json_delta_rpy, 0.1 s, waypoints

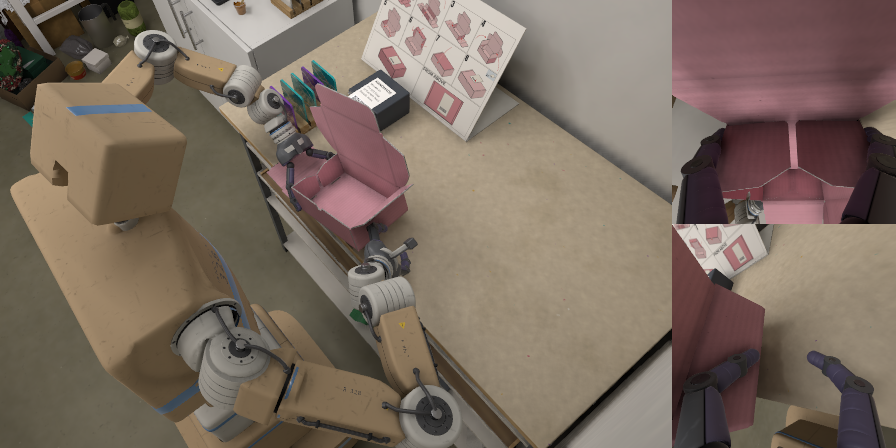R 438 -151 917, 63 45 -63, 5 -83 -55, 55, tips 0 -36 144, 0 35 146. L 421 103 867, 3 -75 -66, 100 4 -1, 126, tips 0 91 134, 0 -72 146. Base. Camera 59 -624 1968, 25 48 -84, 79 -60 -11

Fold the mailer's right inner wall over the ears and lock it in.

{"right": {"position": {"x": -5.0, "y": 3.1, "z": -3.9}, "rotation": {"roll": 5.0, "pitch": -0.1, "yaw": -1.0}, "grip": 0.71, "thumb": {"thumb_x": 0.0, "thumb_y": -35.0, "thumb_z": -1.7}, "index": {"index_x": 0.0, "index_y": 0.1, "index_z": 0.4}}, "left": {"position": {"x": -3.1, "y": -12.3, "z": -0.1}, "rotation": {"roll": 1.0, "pitch": -1.0, "yaw": -2.2}, "thumb": {"thumb_x": 0.0, "thumb_y": -26.9, "thumb_z": 12.3}, "index": {"index_x": 0.0, "index_y": 41.3, "index_z": 6.0}}, "base": {"forward": 0.0, "left": 0.1, "turn_left": 0.0}}
